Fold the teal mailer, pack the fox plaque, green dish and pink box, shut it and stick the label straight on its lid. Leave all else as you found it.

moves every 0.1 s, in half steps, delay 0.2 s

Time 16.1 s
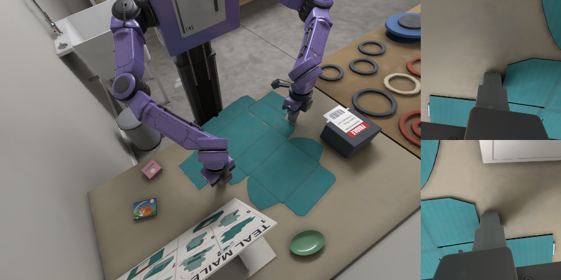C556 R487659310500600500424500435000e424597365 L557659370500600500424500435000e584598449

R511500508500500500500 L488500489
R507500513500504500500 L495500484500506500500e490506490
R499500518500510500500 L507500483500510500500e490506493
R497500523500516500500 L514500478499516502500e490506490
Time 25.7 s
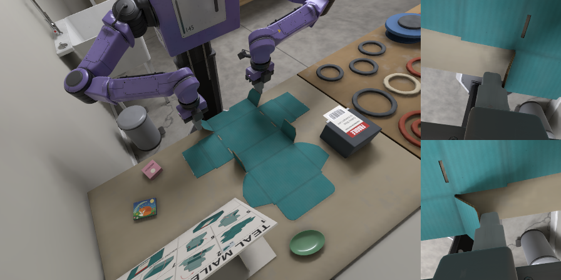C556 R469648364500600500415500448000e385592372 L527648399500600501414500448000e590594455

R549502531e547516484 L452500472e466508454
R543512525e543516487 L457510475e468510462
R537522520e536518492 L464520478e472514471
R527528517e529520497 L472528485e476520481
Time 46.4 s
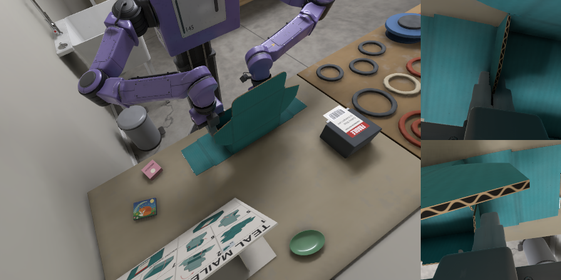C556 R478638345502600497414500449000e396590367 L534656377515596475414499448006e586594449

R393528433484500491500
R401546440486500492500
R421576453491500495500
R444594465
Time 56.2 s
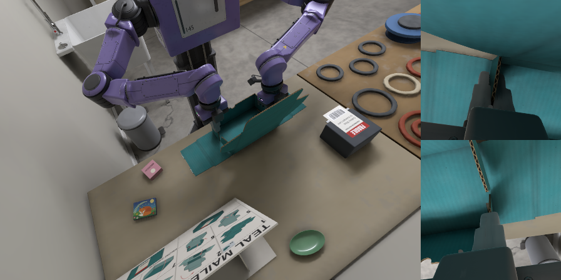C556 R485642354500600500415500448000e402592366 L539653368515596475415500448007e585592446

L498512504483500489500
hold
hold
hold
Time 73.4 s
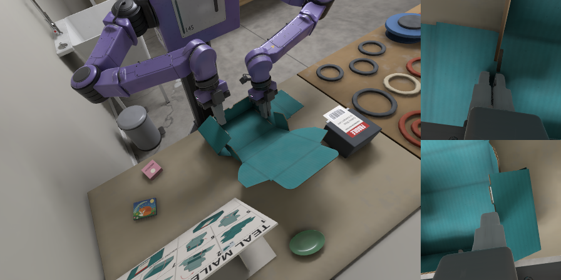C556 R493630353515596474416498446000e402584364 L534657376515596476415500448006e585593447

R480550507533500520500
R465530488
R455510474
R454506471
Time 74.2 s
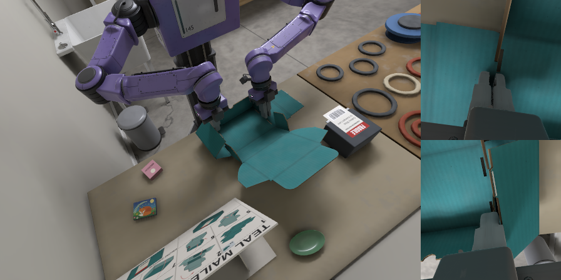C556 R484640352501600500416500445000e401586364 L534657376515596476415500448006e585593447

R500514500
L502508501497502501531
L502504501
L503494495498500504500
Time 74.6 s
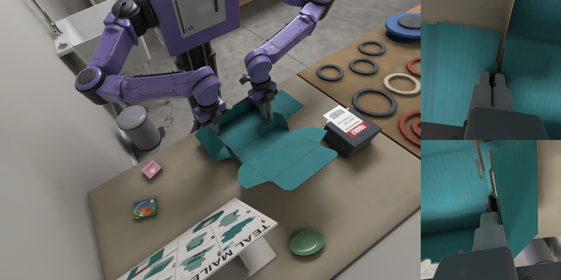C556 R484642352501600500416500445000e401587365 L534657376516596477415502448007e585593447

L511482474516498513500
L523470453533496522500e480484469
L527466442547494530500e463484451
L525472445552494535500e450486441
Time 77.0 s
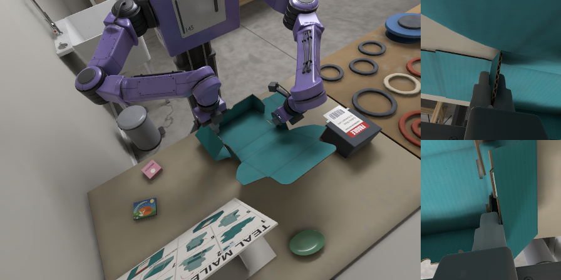C556 R484642352501600500416500445000e401587365 L540651364482594528416500445007e568588430

L493510512463500476500e552506546
L492512511461500475500e545500542
L492512511463500476500e536502538
Re501510503 L493514512463500476500e530504532
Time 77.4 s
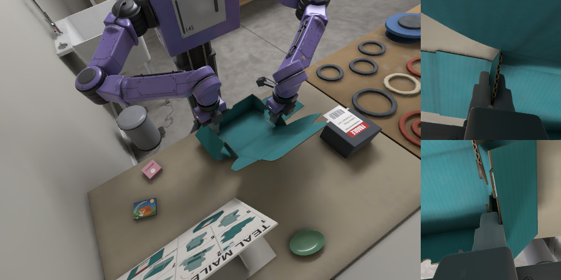C556 R484642352501600500416500445000e401587365 L539651366498600504417500445007e578588438

L494514511463500476500e523510528
L494516511463500476500
L494516511465500477500
L495516509468500479500
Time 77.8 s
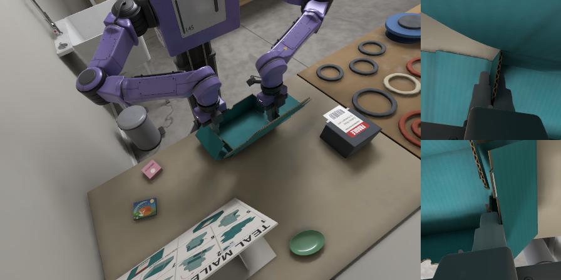C556 R484642352500600500416500445000e401588365 L538653368514597479417500445007e583589443

L496514507473500483500
L497512505
hold
L499508502502500501500
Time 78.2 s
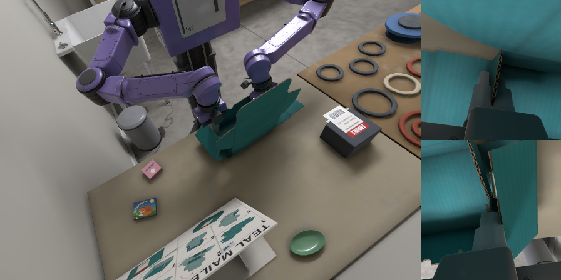C556 R484642352500600500416500445000e401588365 L537654369525589462417500445006e585590445

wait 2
R500504500
R501500498
R505502491
R511506483
R514510478
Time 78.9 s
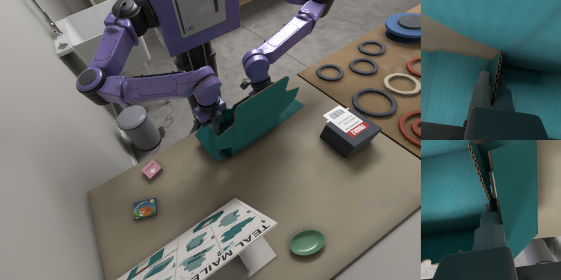C556 R484642352500600500416500445000e401588365 L537654369525589461416500445006e585590445

R514512478
R510512485
R505512491 L500506500502500501531
R502510496 L500504500
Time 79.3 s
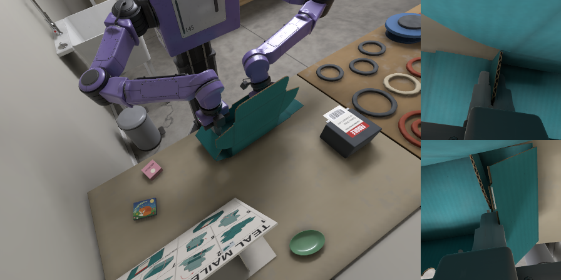C556 R486643349500600500416500445000e404588364 L537654369525589461416500445006e585590445

L499502502505500503500
L493500510517500511500e498502499
L486504517529500518500e497500496
L481508526535500523500e496502495
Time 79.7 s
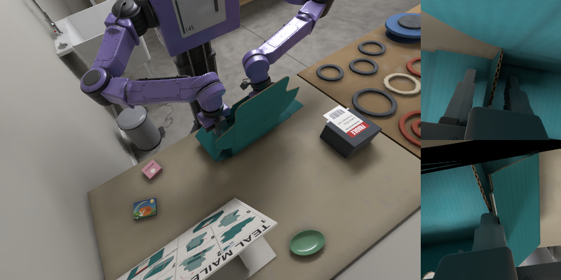C556 R487644348500600500416500445000e404588364 L537654369524590463416500445037e585590445

L480508528537500524500e495498493
L479506530539500525500e493500492
L480506528537500524500
L487506520527500517500
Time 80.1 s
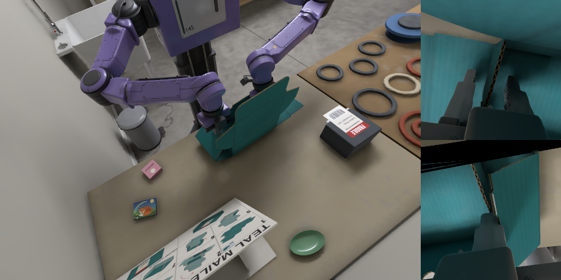C556 R487644348500600500416500445000e404588364 L534655374511598483417500445037e584590444

hold
hold
hold
hold
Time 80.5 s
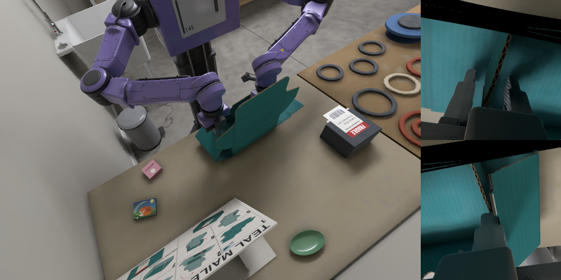C556 R487644348500600500416500445000e404588364 L531656377502600497417500445037e583590443

L500502500500500500490
hold
hold
hold
L501500498500500500472
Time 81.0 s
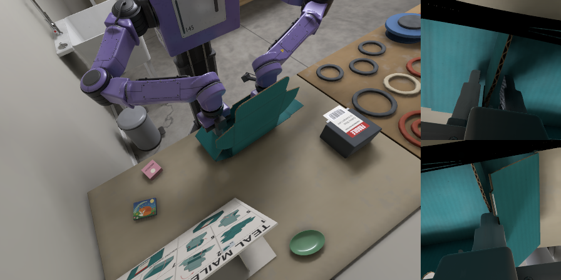C556 R487644348500600500416500445000e404588364 L531656378502600497417500445027e583590443

hold
hold
hold
L501502498
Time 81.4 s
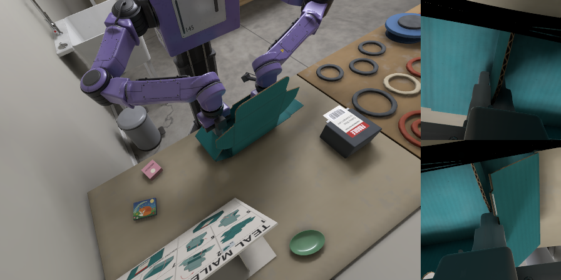C556 R487644348500600500416500445000e404588364 L531656378502600497417500445006e583590443

L501506498
L501508498
L501508498
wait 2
R500482500
R500452500500500500510e497478496
R499418497501500498506e496468495
R495408497501500494531
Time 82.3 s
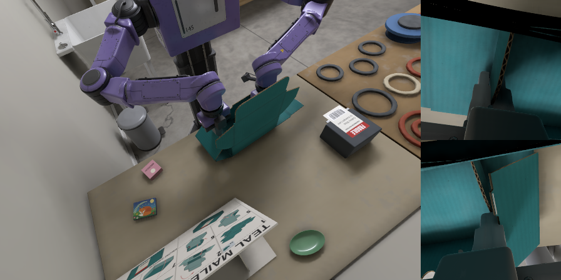C556 R487641348500600500416500445001e404587364 L531656377502600497417500445006e583590443

R489438494506500476500
R487476491509502457540
R481508485513504446530
R478520481513506441528e396540553
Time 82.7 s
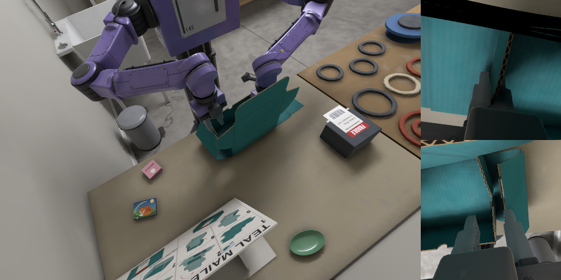C556 R485629348513599502417512446052e397584365 L531656378502600497417500445006e583590443

R476524481519504440500
R477526483525502441513
R476526481530502444500
R476526481531502446500
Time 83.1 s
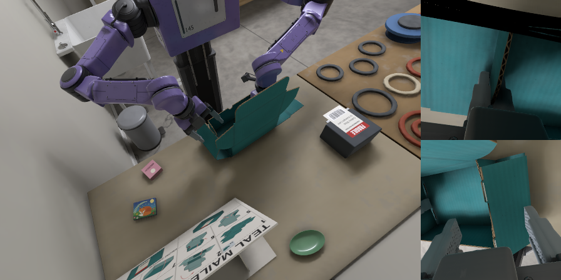C556 R481632345548587513427547451094e380590375 L531656377502600497416500445006e583590443

R483518484523502462500
R491510491
hold
hold
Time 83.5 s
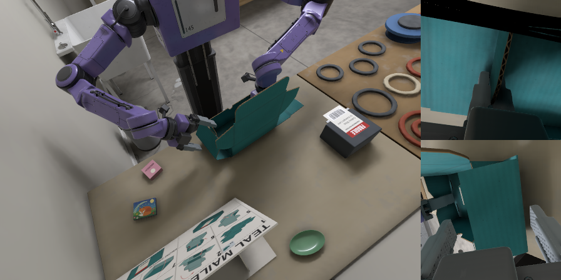C556 R477636342568570524441571461094e374592380 L531656377502600497417500445006e583590443

hold
hold
R509520505
R516534509e510520498
R523536512
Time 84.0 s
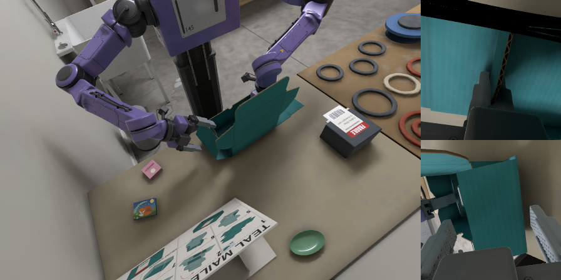C556 R477636342568570524441571461094e374592380 L531656377502600497417500445006e583590443

R523522512
R523506512
R522496514
R525482516
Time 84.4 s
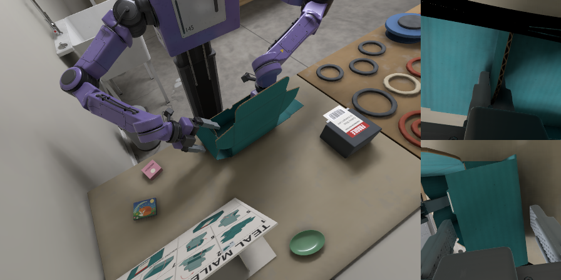C556 R481641345568570524441571461094e376595379 L531656377502600497417500445006e583590443

R533474520
R538470523
R541476524502500501486
R536494522e518512492
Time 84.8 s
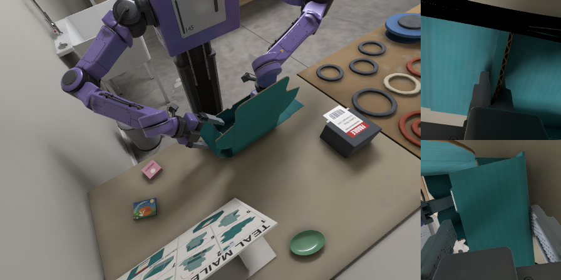C556 R486638348568570524441571461094e377594378 L531656377502600497417500445006e583590443

R527510517500500500474
R511522506
R496522495499500502493
R494522494493500512500
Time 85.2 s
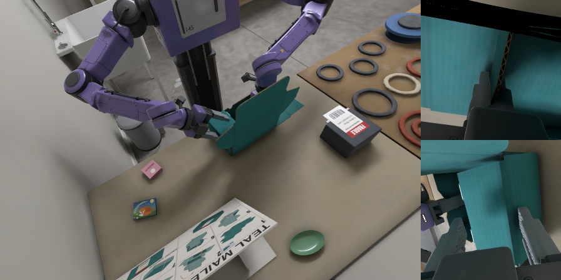C556 R491637352567570524441570461058e380596377 L531656377502600497417500445007e583590443

R497518496485500524504
R504514502479500532500
R506510501477500535500
R508508502477500535500e537496477
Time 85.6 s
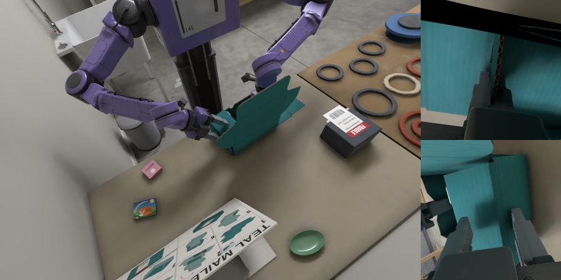C556 R490640351561577520435562457055e382595375 L531656377502600497417500445007e583590443

R506508501477500535500
R506510501475500534500
R504512500473500533500
R505518496471502530500
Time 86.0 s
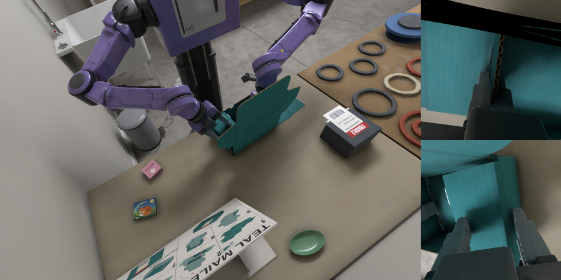C556 R491642352542590508424540449055e389594371 L531656377502600497417500445007e583590443

R506524494467504523497
R506530489463504514500
R505534487463504505495e508518502
R504536484464504499500e500528509
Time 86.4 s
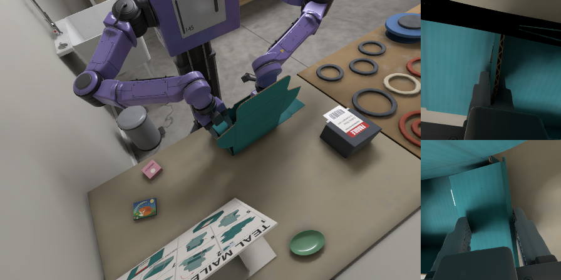C556 R492645351526596489418516445052e395593368 L531656377502600497417500445007e583590443

R502538483466502495494e496528512
R501534485469502495495
R499534486473500495500
R493524487480500499500
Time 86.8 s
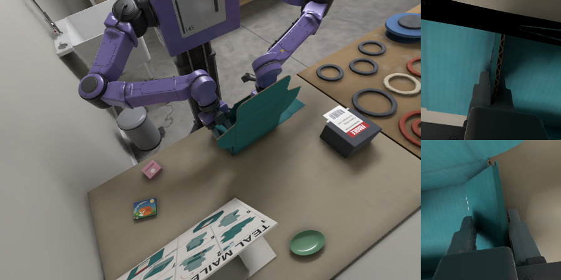C556 R493651348526591468417504445042e395597369 L531656377502600497417500445007e583590443

R487514486488500501488
R484506487494500503500
R484504487497500505470
R488504489497500505500
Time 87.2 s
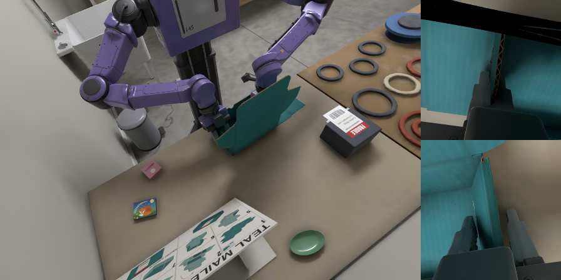C556 R492655346527587458417499445031e393598370 L532656377502600497417500445007e583590443

R493502492497500505500
R495500493
R497498494
hold
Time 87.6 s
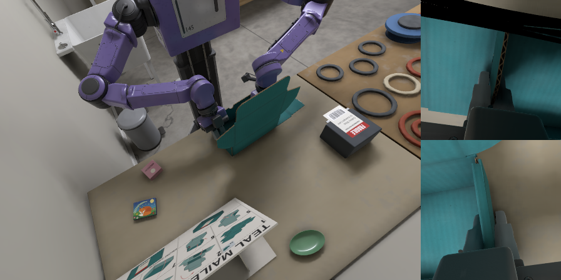C556 R490655346525587457417497444013e393598370 L531656377502600497417500445007e583590443

hold
R496500495
hold
hold
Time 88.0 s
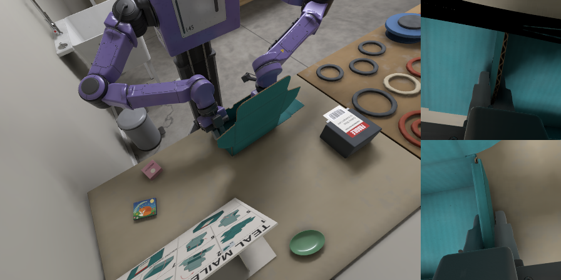C556 R490654346525587457417497444013e393598370 L531656377502600497417500445007e583590443

R496500495498500504507 L500508500500500500507
R496502495
R496510495497500505500
R497518496497500505507
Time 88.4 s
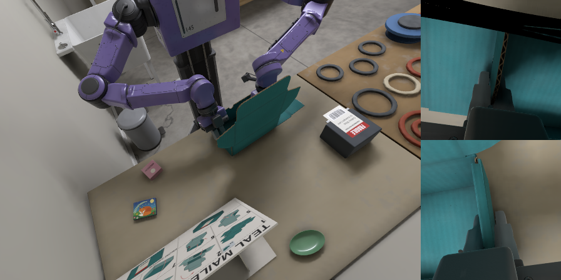C556 R490654345525587457417496444013e393597370 L531656377502600497416500445007e583590443

R499524497497500505500
R499532497498500504507 L500506500500500500522
R499534497498500504507 L500502500
R499534497498500504507 L502488496
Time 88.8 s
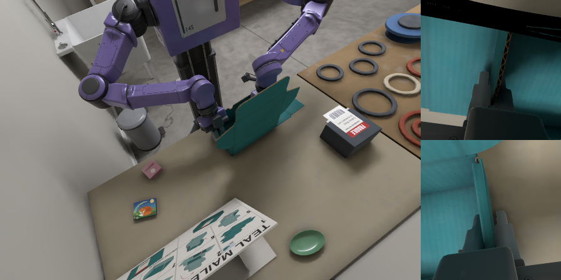C556 R490655345524586456417494444016e394598370 L531657378502600497416500445020e583590443

R499532497 L502448496e505476498
L504410497502500501497e510456498
L517396507500500500500e519448510
R502528496496500498500 L537410520497500496500e533448531
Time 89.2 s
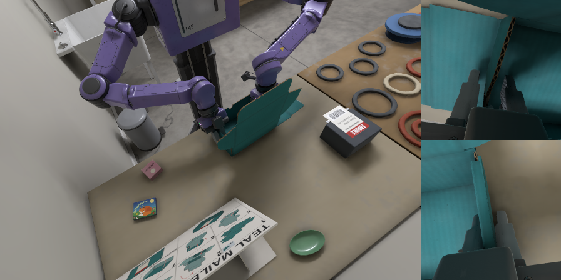C556 R490656345523587456417494444016e394598370 L531651378502600496416500445029e584586443

R502524496501500494500 L569448541494500494497e549472565
R502518496504500488500 L594484557492500494500e557492592
R502516496 L609508568492500494497e559502614
R502516496499498493500 L610518570490500493500e552504623
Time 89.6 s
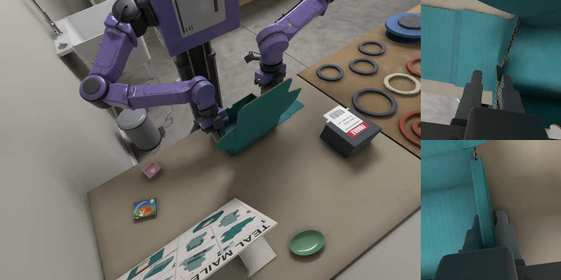C556 R490656346524588458417496445015e393598370 L539637383504600493416500445023e592580453

L605528570490500493497e541508626
L598544566492500494500e530512623
L579576552496500495497e514522592
L556596535e505526559
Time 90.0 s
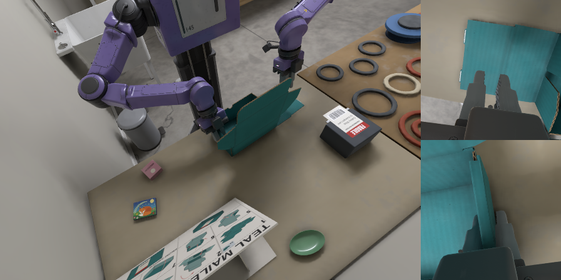C556 R490656346526588460417499445015e393598370 L558640396508599487416499445017e600582476

L531578519501500498497
R499516493497500496500
L503510499500500500497
hold
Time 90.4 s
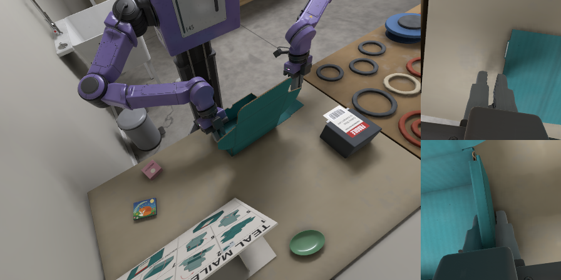C556 R490656346526588459417499445015e392597370 L568654403509598485416500445011e600585484

R498516495496498498507 L500502496500500500497
hold
hold
hold
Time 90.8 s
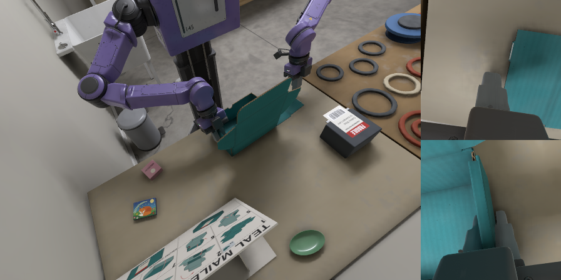C556 R490656346526588460416500445014e392597370 L568655403509598485416500445000e600585484

hold
L498502495
L499502493
hold
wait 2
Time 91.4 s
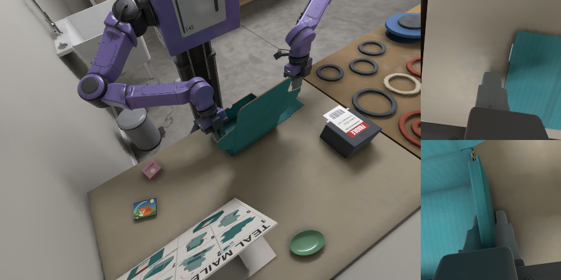C556 R490656346526588459417499445014e392597370 L568655402510598485416500445000e600585483

R500516496497498496490 L494516494502498501500
L489530492
L484528487
L483514486
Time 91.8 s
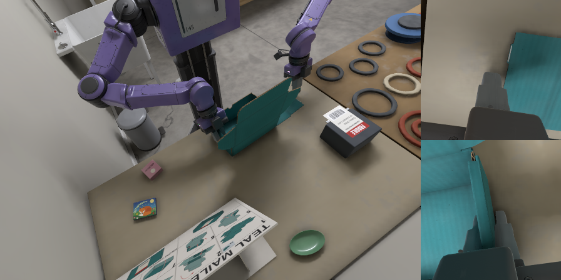C556 R490656346526588460417500445013e392597370 L567656402509599486417500445000e600586482

L486502488
hold
L493494492
L492488494499500502500
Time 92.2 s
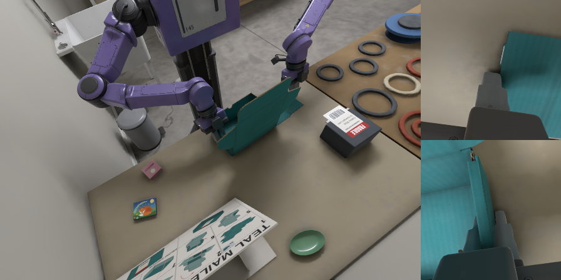C556 R490656346527588460417500445013e392597370 L565659401510599486417500444000e600587480

L492482494492500514500
L490480493483500527500
L490480493476500537500
L489478492475500539500
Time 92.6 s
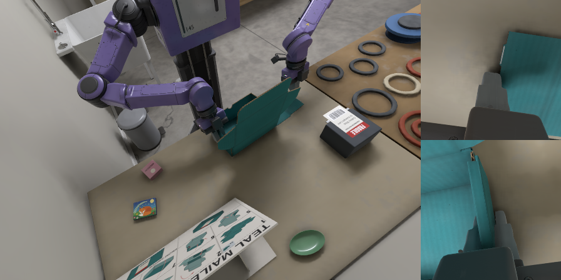C556 R490656346527588460417500445013e392597370 L565657400506599484417496444000e600586483

L486478488474500540500
L483476486474500540500e497500560
R502516496 L477480483473500542500e497500553
L472482480473500542500
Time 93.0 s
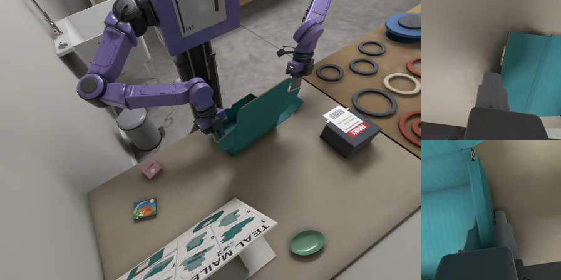C556 R490656346526588460417500444013e392597370 L564653400484594469421469447000e601584495

L464484474474500540500
L460488469473500538500
L461502468479500532500
L461518470482500525500
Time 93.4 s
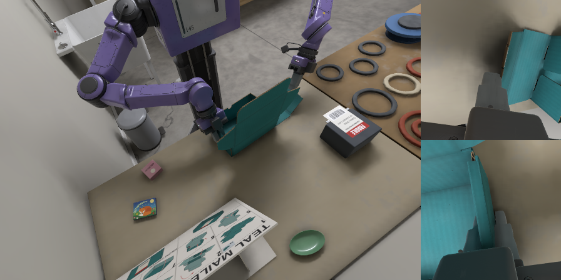C556 R490656345526588460417500444013e392597370 L559649397462581455432443454000e600584500

L460534469
L453538468
L454530471501500503500
L469498474
